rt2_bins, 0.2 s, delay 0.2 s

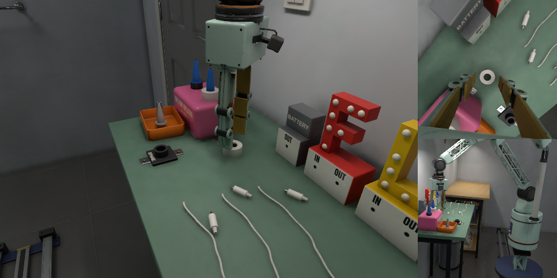R 753 406 60, 0 1 -100, -82 -57 0, 64. Camera 469 -69 369, 36 78 -51, 90 -43 -1

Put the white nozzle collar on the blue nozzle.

0 128 128 117 127 129 128 170
